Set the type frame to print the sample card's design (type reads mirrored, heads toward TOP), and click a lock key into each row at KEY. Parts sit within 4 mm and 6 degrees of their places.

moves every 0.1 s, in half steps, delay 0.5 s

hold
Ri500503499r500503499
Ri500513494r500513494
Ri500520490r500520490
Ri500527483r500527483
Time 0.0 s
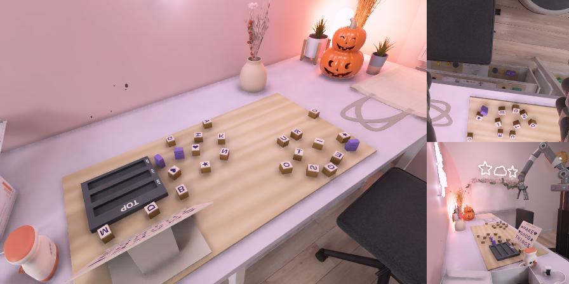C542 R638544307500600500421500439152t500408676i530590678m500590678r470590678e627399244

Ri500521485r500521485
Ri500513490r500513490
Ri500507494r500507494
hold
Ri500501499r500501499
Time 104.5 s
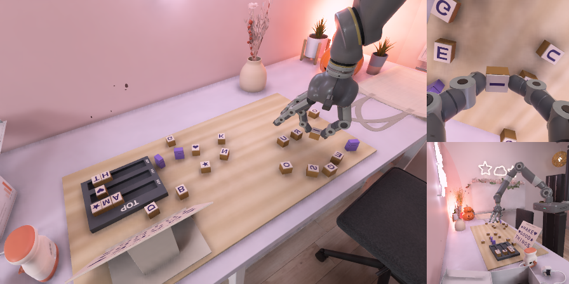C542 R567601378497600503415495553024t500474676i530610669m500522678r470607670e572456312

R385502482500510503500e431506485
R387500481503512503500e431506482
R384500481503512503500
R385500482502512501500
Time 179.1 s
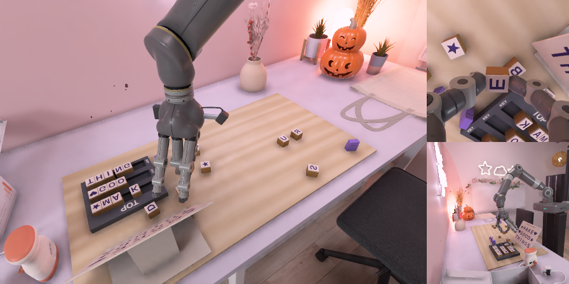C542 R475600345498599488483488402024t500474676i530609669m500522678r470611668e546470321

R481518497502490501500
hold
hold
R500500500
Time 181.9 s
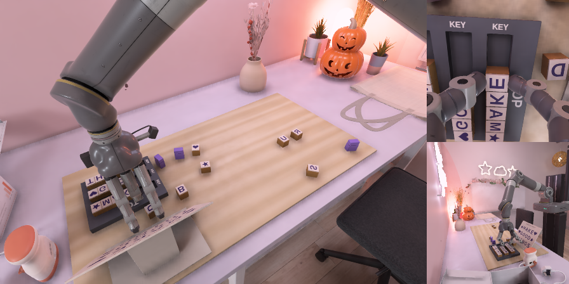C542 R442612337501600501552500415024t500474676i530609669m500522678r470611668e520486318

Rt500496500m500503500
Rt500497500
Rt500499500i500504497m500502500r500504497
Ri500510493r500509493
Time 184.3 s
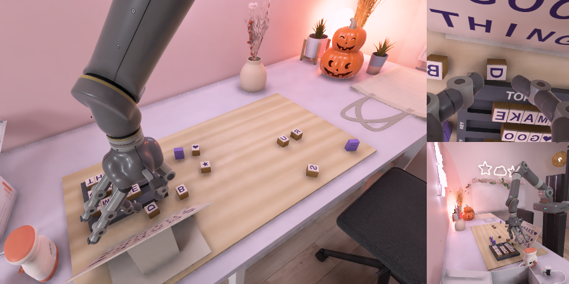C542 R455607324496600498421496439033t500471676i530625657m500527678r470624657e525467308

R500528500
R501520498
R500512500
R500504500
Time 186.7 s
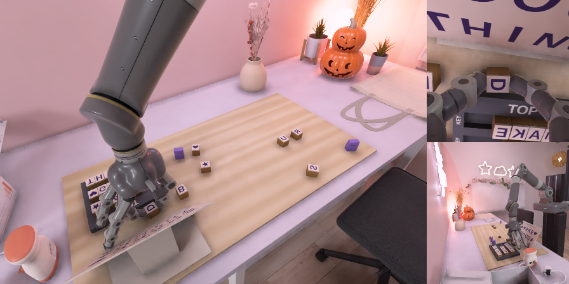C542 R455614324497600497421496439024t500475676i530609669m500523678r470609669e522472310

R480492544499584504500
R480498541500584506500e478506489
R481502540502584504500e473506485
R480502541502584504500e466510481
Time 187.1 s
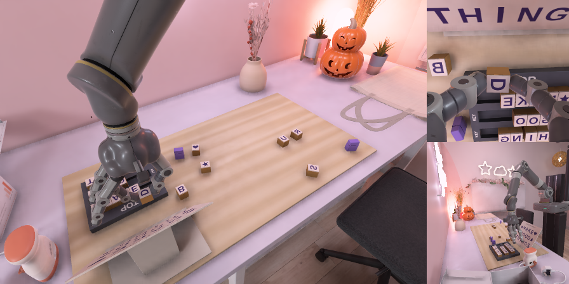C542 R453602328495600498408494461024t500475676i530607669m500523678r470608670e525466307

R477508541505582504500e462516480
R477514541505576504500e459522483
R482522532503554503500
R489526522502532501500
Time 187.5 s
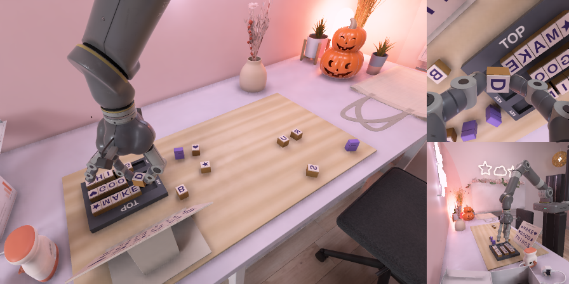C542 R448600338491600501404491525024t500475676i530607669m500523678r470608670e521466304

R496520510503514500500
hold
hold
hold
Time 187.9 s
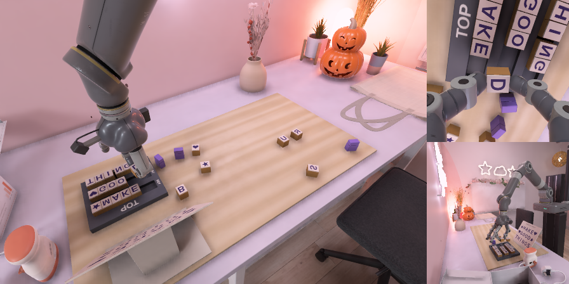C542 R443601347492599509436488576024t500475676i530607669m500523678r470608670e513470300

R499510502
R497520503499500502500
R499522502
R502516501
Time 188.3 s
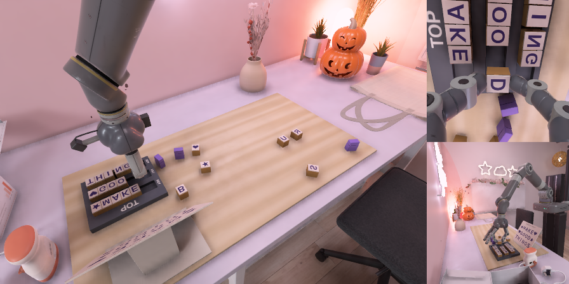C542 R442605350493599511449487585024t500475676i530607669m500523678r470608670e509473299

R501510498
R501506498
R501504498498498499500
R500504500494498498500
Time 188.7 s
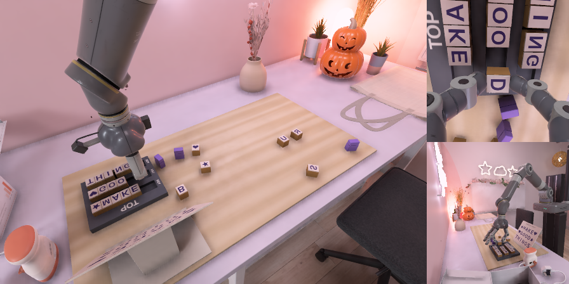C542 R441607350493599511449487585024t500475676i530607669m500523678r470608670e508475300

R497504503491500495500
R498506506490500494500
R499504504493500496500
hold
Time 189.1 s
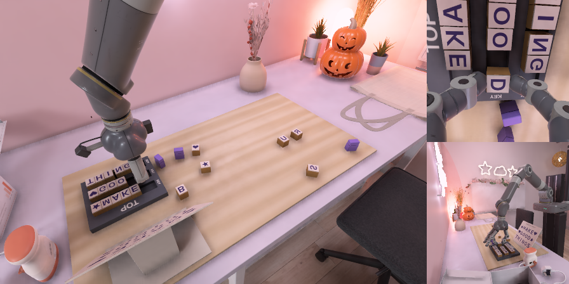C542 R442610350493599510449487585024t500475676i530607669m500523678r470608670e508476301

R500498500498500499500
R498500499
hold
hold
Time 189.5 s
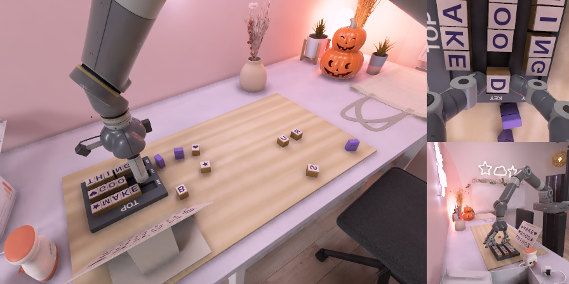C542 R441611350496600505448494585024t500475676i530607669m500523678r470608670e507480304

Rt500503499m500496499
Rt500501500m500498500
Rt500499500m500501500
Rt500498500m500502500
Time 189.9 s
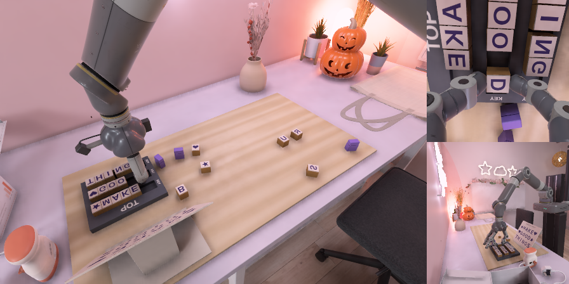C542 R441611350497600503448496585024t500475676i530607669m500523678r470608670e507481304

Rt500496500m500503500
hold
Ri500505497r500505497
Ri500511493r500511492
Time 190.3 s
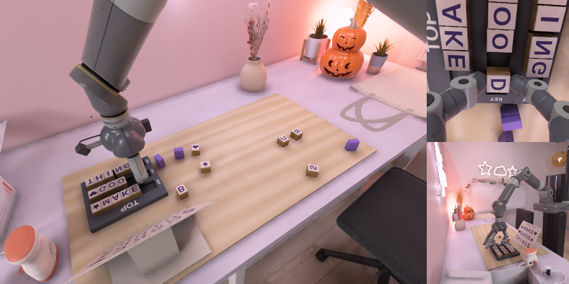C542 R441612350497600503448496585025t500475676i530607669m500523679r470608670e507481304

R502496501500502500500i500510493
R514478502500512500500
R529462504500526500500i500505496r500505496
R546462508500548500500i500505496r500505496
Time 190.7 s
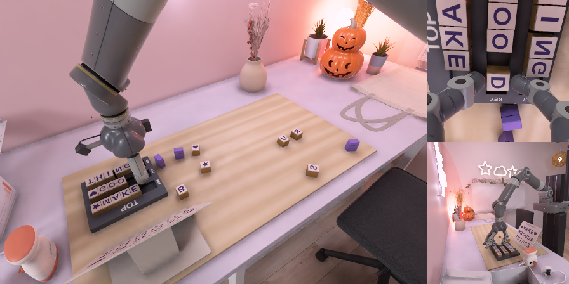C542 R441612350497600503448496585031t500472676i530607669m500526679r470608670e507481304

R559474509500568500500i500505496r500505496
R562486509500576500500
R560490507498578499500i500502498r500502498
R556496506498578499500i500502499
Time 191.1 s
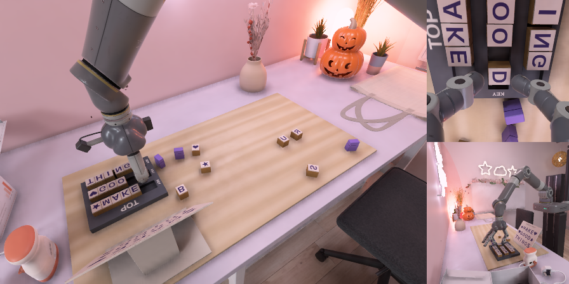C542 R443609351497600503454496588032t500471676i530618662m500527679r470618662e508480304

R552498508500576497500r500501499
R553500509500578497500
R553500509501578498500
R556500509500576500500
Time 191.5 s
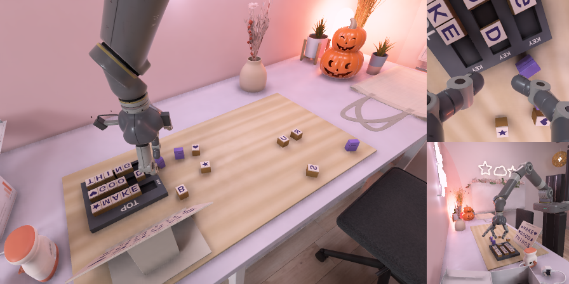C542 R456603353499600504503496600032t500471676i530623658m500527679r470624658e511471299

R557502507500576500500
R562506509498574499500
R559508509498566499500
R549512508501548498500e505500507
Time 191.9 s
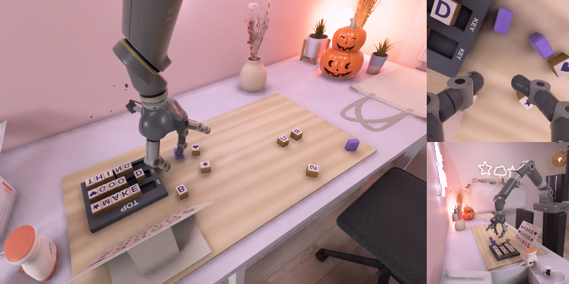C542 R468603355502600503560496580032t500471676i530625657m500527679r470625657e511467296

R536516505501528498500e505502510
R520512501500512500500e500504506
Re499504502
hold
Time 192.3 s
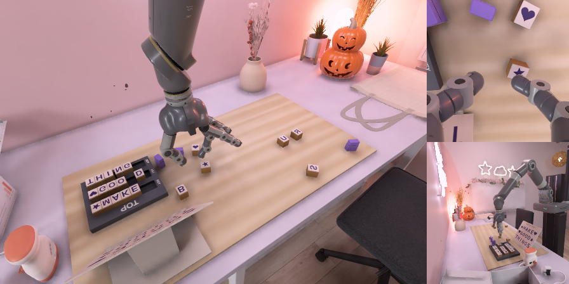C542 R480604357503600501594496535032t500471676i530625657m500527679r470625657e511466294

R500498500
R502502501
R502514501498500499500
R500524500
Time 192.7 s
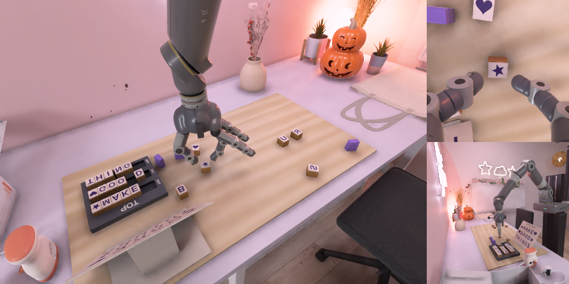C542 R487607358504600501599496516032t500471676i530625657m500527679r470625657e512466295

R500530500
R500528500
R500520500
R499510502
R500504500
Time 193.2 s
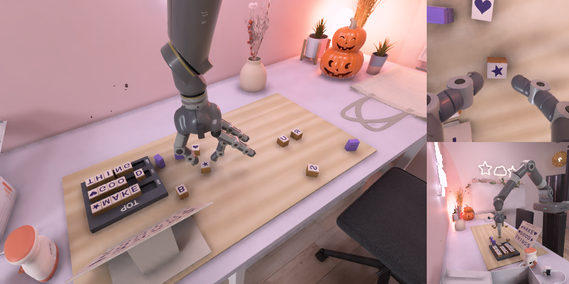C542 R487608358504600500599496516032t500471676i530625657m500527679r470625657e512467295

hold
hold
Rt500505499m500494499
Rt500506499
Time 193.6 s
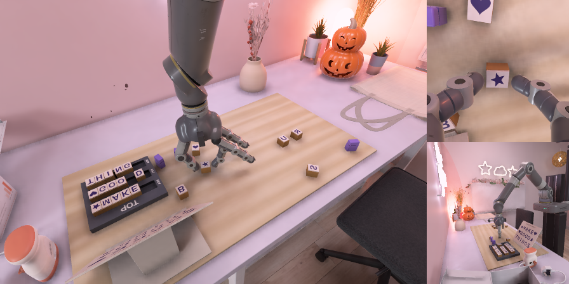C542 R487614358505600500599495516032t500471676i530625657m500527679r470625657e510470297

Rt500506500m500494500
Rt500501500m500499500
Rt500502499i500497502m500494498r500497503
Ri500494505r500493506
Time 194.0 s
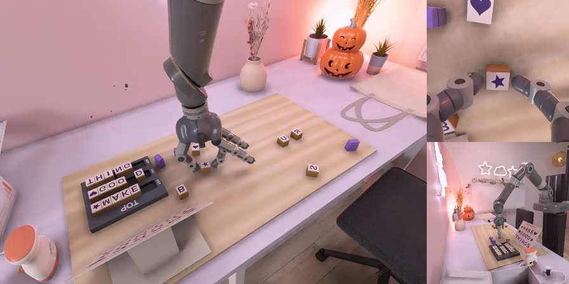C542 R487614358504600500599496516032t500471676i530625657m500526679r470625657e510471298

Rt500505499i500493506m500493498r500493506
Ri500492506r500494505
Ri500492506r500494505
Ri500493505
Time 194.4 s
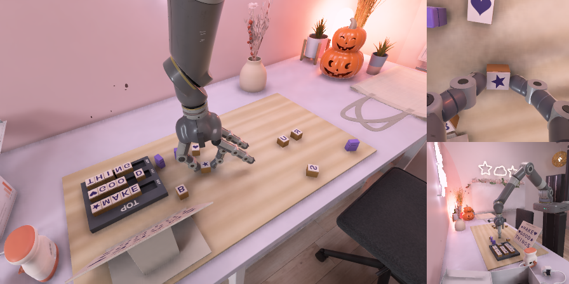C542 R487614358504600500599496516025t500475676i530625657m500523679r470625657e510471298

Ri500494504r500498501
R500494500501500498500
R498468499
R493442499500494500500
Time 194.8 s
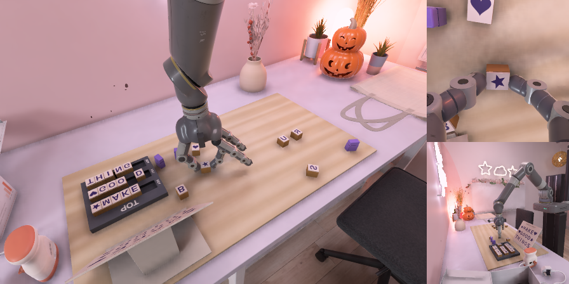C542 R487614358504600500599496516024t500475676i530616664m500522678r470617663e510471298

R472438499500468500500
R450452496500438497500
R441470494501422496500
R444484494501418496500
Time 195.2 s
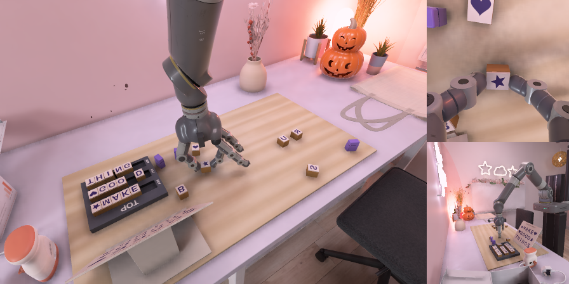C542 R487614358505600501599495516024t500475676i530609669m500522678r470611668e510470297

R449492495503418497500
R449498495503418497500
R449500495501418498500
R450500496503418500500
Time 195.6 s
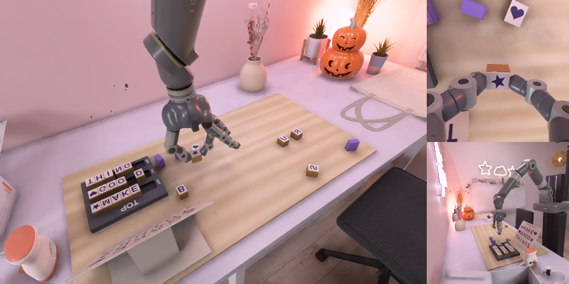C542 R479601357505600503588494547024t500475676i530609669m500522678r470609670e512465293

R452502498504418501500
R449504495503418500500
R446508495503420500500e509514526
R446514495503428503500
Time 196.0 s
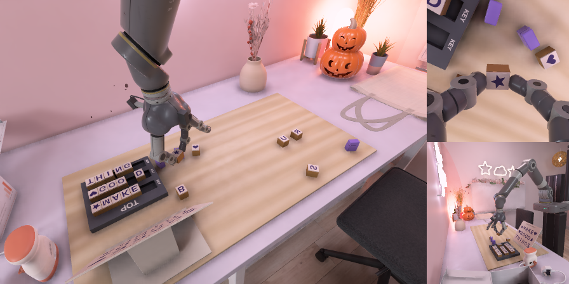C542 R468600356505600508543491590024t500475676i530609669m500522678r470609670e512465293

R457520497503448503500
R470524498502470501500
R486518498499488502500
R496506499
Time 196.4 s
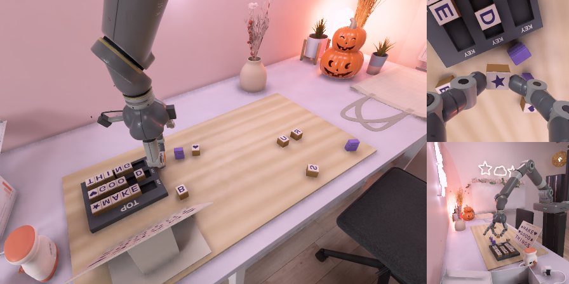C542 R456600355499599511481489597024t500475676i530609669m500522678r470609670e513467296

R500500500502500501500
R500498500
hold
hold
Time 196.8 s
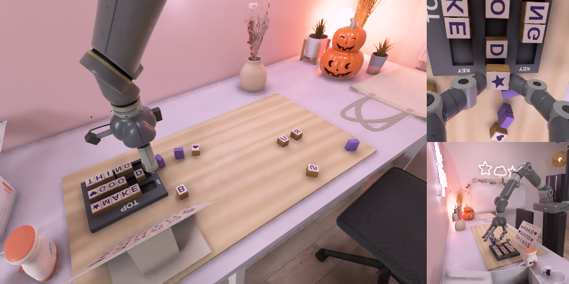C542 R448605354494599511449487585024t500475676i530609669m500522678r470609670e512471301

R504500501
R504502501497500500500
R504508501
R503516500500500500500
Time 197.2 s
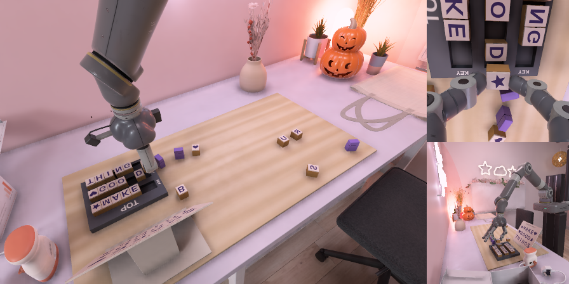C542 R448605354494599512449487585024t500475676i530609669m500522678r470609670e512472301

R500518500
R498514499
R493508496
R485504490
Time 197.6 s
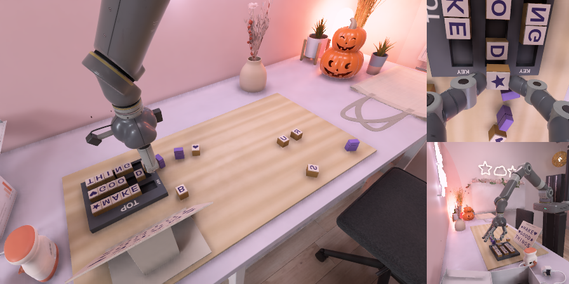C542 R448605354494599511449488585024t500475676i530609669m500522678r470609670e512472302

R478500486
R476500487
R478498489
R481500489
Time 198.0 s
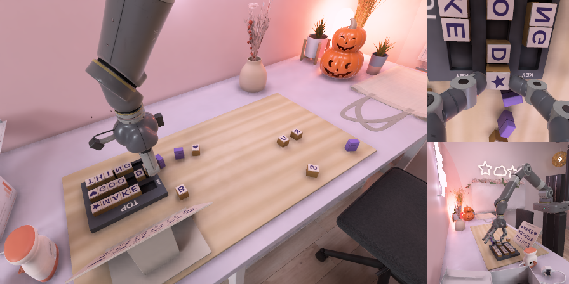C542 R448609354494599511449487585024t500475676i530609669m500522678r470609670e512474303

hold
R498504499
R503504500
R503504500
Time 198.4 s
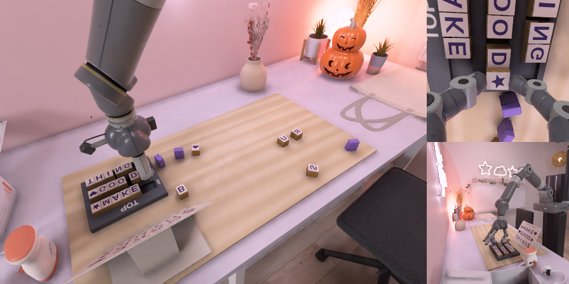C542 R444609351494599511448487585024t500475676i530609669m500522678r470609670e509475301

R501504498497500500500
R500504500494500498500
R499506504491500495500
R497508503490500494500
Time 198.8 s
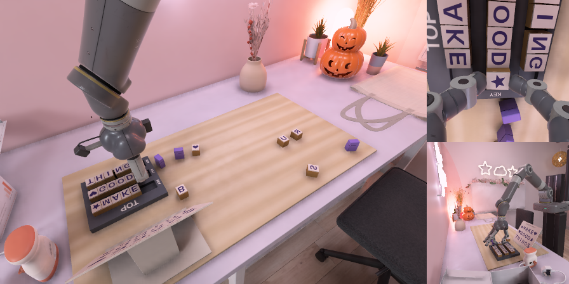C542 R442610350494599511448487585024t500475676i530609669m500522678r470609670e508476300

R497506503493500496500
R499502502497500497500
R500500500498500499500
R500500500
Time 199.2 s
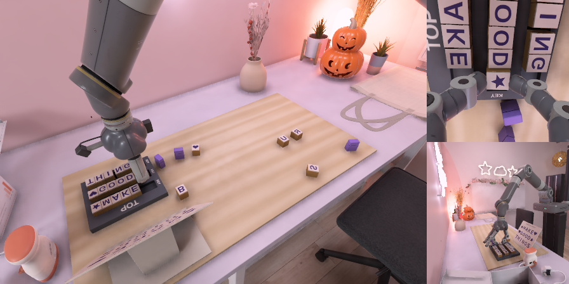C542 R442610350495600508448490585024t500475676i530609669m500522678r470609670e508477301

R502500501
hold
hold
hold
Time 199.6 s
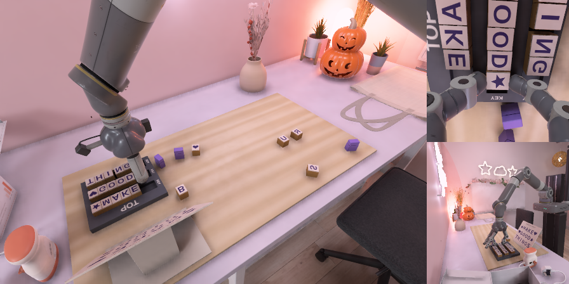C542 R441611350498600504448496585024t500475676i530609669m500522678r470609670e507481304

Rt500502499m500497499r500503498
Rt500499500m500499500r500501500
Rt500498500m500501500
Rt500497500m500503500
Rt500497500m500504500r500499501
Ri500501499r500501499
Ri500508494r500508494
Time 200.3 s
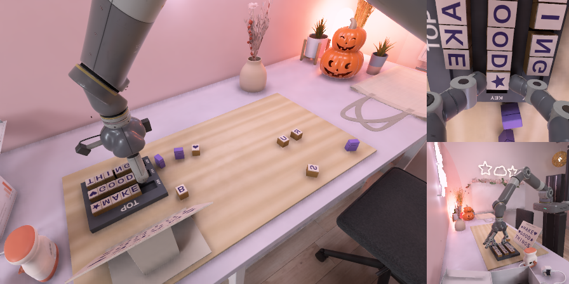C542 R442611351498600503448496585024t500475676i530609669m500523678r470609670e507481304

Ri500512492r500511491
R510488501500504500500i500511492r500512491
R528466501500510500500i500507494m500500499r500509493
R557454502500524500500i500503497
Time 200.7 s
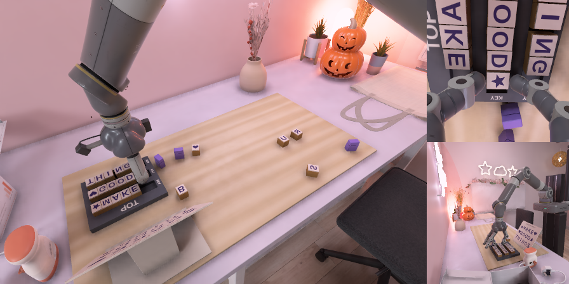C542 R442611351498600503448496585029t500473676i530609669m500525678r470609669e507481304

R589464501500540500500i500505496r500502498
R609482500500552500500
R613492501498560499500i500505496r500502498
R613496501498564499500
